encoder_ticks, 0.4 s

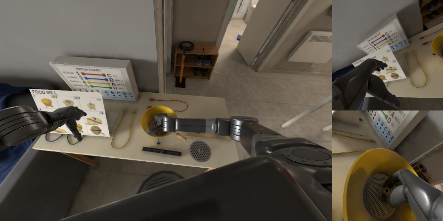R joints 37 31 -78 97 7 -61 68, 434 -82 776, 4 -2 -100, 98 17 3, 15, tips 15 29 124, 24 59 125, 6 59 126, -10 42 59, -22 40 54. L joints 77 72 -86 136 47 -72 70, 385 255 1029, 0 0 -100, -100 0 0, 96, tips 15 12 123, 21 -106 124, 4 -106 125, -13 -107 122, -28 -104 102. Torso joints 385. Base. Head -16 54. Camera 62 -18 1468, 56 -16 -81, -27 -96 0
2473,2400,1166,3151,2124,1349,2820,15,15,29,124,24,59,125,6,59,126,-10,42,59,-22,40,54,2924,2870,1075,3591,2581,1227,2843,96,15,12,123,21,-106,124,4,-106,125,-13,-107,122,-28,-104,102,385,0,0,2048,1870,2666

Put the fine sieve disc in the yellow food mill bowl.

2468,2396,1168,3145,2117,1347,2827,1,15,31,124,24,58,125,6,58,126,-10,42,59,-21,40,54,2923,2870,1074,3590,2580,1227,2844,96,15,12,123,21,-106,124,4,-106,125,-13,-107,122,-28,-104,102,386,0,0,2048,1870,2665
